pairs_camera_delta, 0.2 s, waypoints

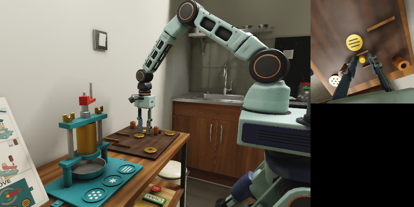R -57 137 993, -1 99 17, -84 -10 54, 39. Base. Camera 339, 1 -99 -17

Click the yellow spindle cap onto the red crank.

position x=+0 y=+0 z=+0 grip=-38 | base forward=+0 left=+0 turn_left=+0.0
